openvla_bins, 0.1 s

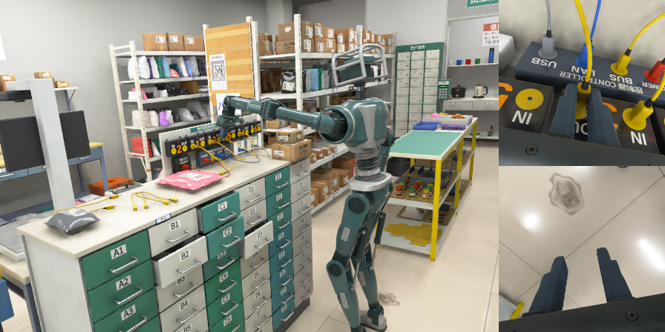R 790 329 2351, 7 97 24, -91 16 -38, 34. L -144 -153 2002, -24 87 44, -60 23 -77, 13. Base. Camera 1515, -6 -97 -24

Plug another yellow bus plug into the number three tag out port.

128 128 128 128 128 128 78 124 128 130 130 126 131 0 128 128 128
